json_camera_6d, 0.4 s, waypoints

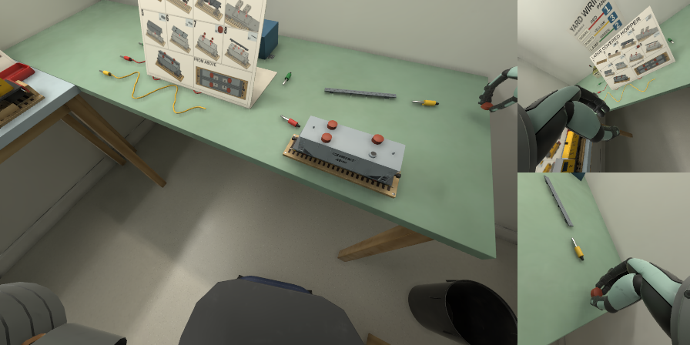R 560 -168 463, 6 48 88, -20 -85 48, 13, tips 12 24 105, 18 50 106, 3 48 105. L -379 -156 174, 5 49 87, 2 87 -49, 29, tips 13 -18 105, 18 -60 106, 4 -60 106. Base. Camera 1201, -6 -49 -87
{"right": {"position": [0.560, -0.168, 0.463], "rotation": [-0.979, 0.201, -0.046, -0.198, -0.854, 0.481], "gripper": 0.013, "thumb": [0.012, 0.024, 0.105], "index": [0.018, 0.050, 0.106], "middle": [0.003, 0.048, 0.105]}, "left": {"position": [-0.379, -0.156, 0.174], "rotation": [0.998, -0.044, -0.037, 0.020, 0.871, -0.492], "gripper": 0.029, "thumb": [0.013, -0.018, 0.105], "index": [0.018, -0.060, 0.106], "middle": [0.004, -0.060, 0.106]}, "base": [0.000, 0.000, 0.000]}

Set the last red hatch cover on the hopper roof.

{"right": {"position": [0.500, -0.174, 0.399], "rotation": [-0.948, 0.301, -0.108, -0.315, -0.825, 0.468], "gripper": 0.000, "thumb": [0.013, 0.034, 0.102], "index": [0.017, 0.044, 0.104], "middle": [0.004, 0.047, 0.104]}, "left": {"position": [-0.379, -0.155, 0.174], "rotation": [0.998, -0.051, -0.041, 0.024, 0.869, -0.493], "gripper": 0.030, "thumb": [0.013, -0.018, 0.105], "index": [0.018, -0.060, 0.105], "middle": [0.004, -0.060, 0.106]}, "base": [-0.001, -0.001, 0.000]}
